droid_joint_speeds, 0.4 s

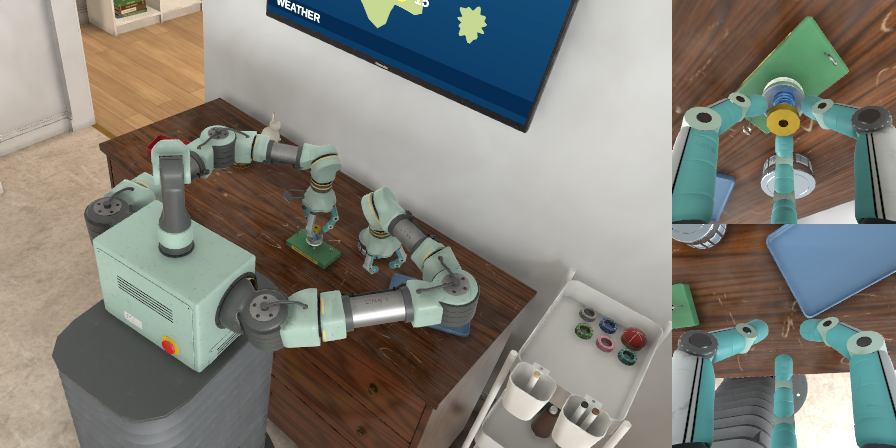R joints 108 55 -96 122 -128 104 -12, 480 -262 169, 31 -3 -95, -65 -73 -19, 34, tips 0 -25 146, 22 13 147, -22 12 147. L joints 93 7 -92 72 -121 108 102, 555 -12 93, 0 0 -100, 33 94 0, 35, tips 0 26 146, 22 -13 147, -23 -13 147. Torso joints 250. Base. Camera -579 -641 1216, 68 34 -65, 53 -84 12

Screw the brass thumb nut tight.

[0.00, 0.00, 0.00, 0.00, 0.00, 0.00, 0.00, 0.76, 0.000, 0.000, 0.000, 0.000, 0.000, 0.000, 0.000, 0.000, 0.000, -0.11, -0.02, 0.21, -0.03, -0.28, 0.24, 1.82, 0.75, 0.000, 0.000, 0.000, 0.000, 0.000, 0.000, 0.000, 0.000, 0.000, 0.000, 0.000, 0.000, 0.000]
